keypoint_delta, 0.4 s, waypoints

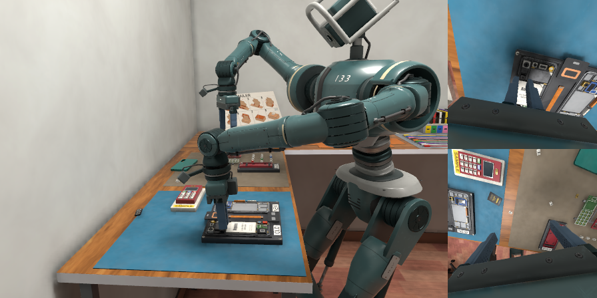R 7 219 1226, -1 100 -1, -31 0 95, 110. L -15 383 798, 8 100 -1, 12 0 99, 16. Base. Camera 429, -1 23 97, 100 4 0

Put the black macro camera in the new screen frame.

L499512500502500499501500500 B500500500
